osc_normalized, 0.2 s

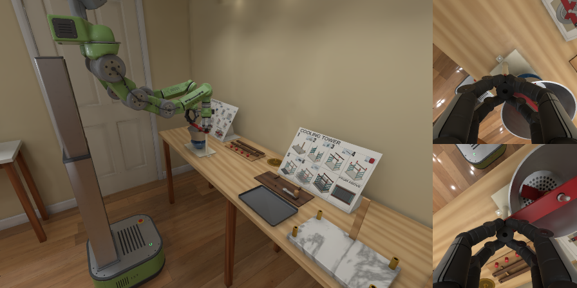R 622 -98 194, 0 -1 -100, 52 85 -1, 2, tips 19 -9 146, 18 9 146, -18 8 145, -18 -7 145. L 622 112 193, 0 0 -100, 71 -71 0, 0, tips 19 8 145, 18 -8 146, -18 -7 145, -18 8 145. Base. Camera -45 -1222 668, 51 76 -41, 83 -55 1

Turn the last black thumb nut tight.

[0.001, -0.001, 0.004, -0.002, 0.000, -0.702, 1.00, 0.000, 0.012, -0.006, 0.000, -0.013, -0.007, 0.000, -0.013, -0.007, 0.000, 0.011, -0.006, -0.001, 0.003, 0.000, -0.003, 0.006, -0.700, 1.00, -0.004, -0.011, -0.001, 0.000, 0.010, -0.006, 0.000, 0.007, -0.006, 0.000, -0.009, -0.005, 0.000, 0.000, 0.000]
